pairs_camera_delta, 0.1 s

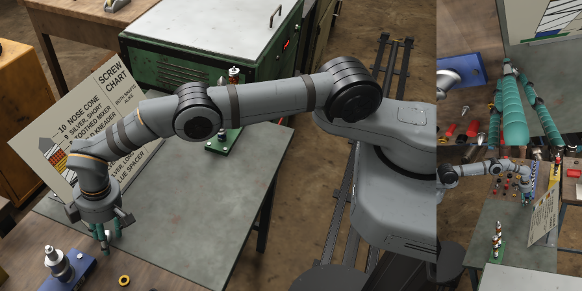R -283 238 935, -9 72 69, -16 -69 70, 49. Base. Camera 841, -1 -71 -70

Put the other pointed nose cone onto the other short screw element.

rotation rx=-0.1 ry=-0.1 rz=+0.1 grip=-40
